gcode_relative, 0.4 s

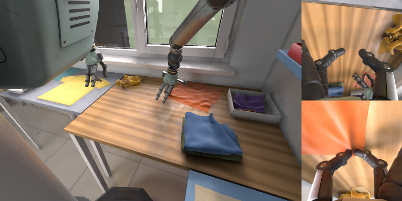R 572 -291 17, 8 11 -99, -86 52 -1, 3, tips 0 -8 143, 23 103 129, 0 13 145, -23 104 128. L 522 84 160, 4 -12 -99, 96 -28 8, 28, tips 0 24 145, 23 -98 133, 0 -22 147, -23 -103 129. Base. Camera -160 -244 482, 81 8 -58, 6 -100 -5

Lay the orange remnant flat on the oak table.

T1 G91 G1 X-6.1 Y46.1 Z0.6 A-0.1 B0.0 C1.6 S18.6
T1 M100 (thumb) 0.0 -6.2 2.5
T1 M100 (middle) 0.0 8.2 2.0
T2 G91 G1 X0.0 Y0.0 Z0.0 A0.0 B0.0 C0.0 S29.0
